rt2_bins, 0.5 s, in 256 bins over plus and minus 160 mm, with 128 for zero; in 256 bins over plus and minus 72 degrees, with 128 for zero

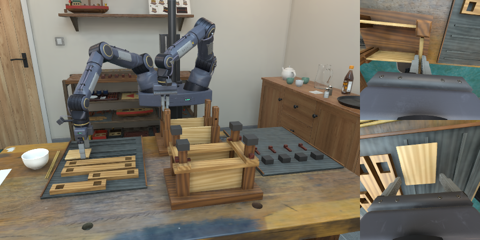R 555 -493 39, 0 0 -100, -100 0 0, 103. L 486 -115 197, 0 0 -100, 0 -100 0, 7. Base. Camera 1673 -254 562, -93 16 -34, 18 98 0

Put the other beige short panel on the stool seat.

0 128 128 121 128 128 128 16 128 128 119 128 128 128 254 128 128 128
